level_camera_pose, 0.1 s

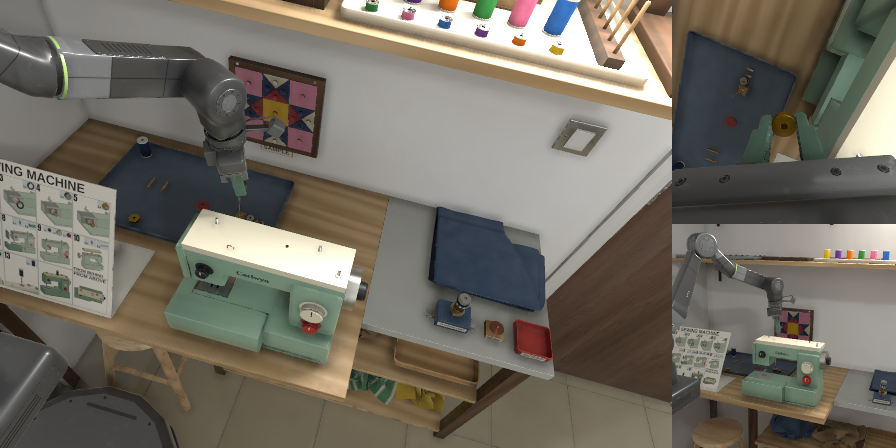R -120 604 585, 9 99 11, 22 8 -97, 25. Base. Camera 892, 9 77 63, 99 -12 0
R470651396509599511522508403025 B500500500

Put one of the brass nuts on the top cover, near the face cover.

R466639385506600507533505406017
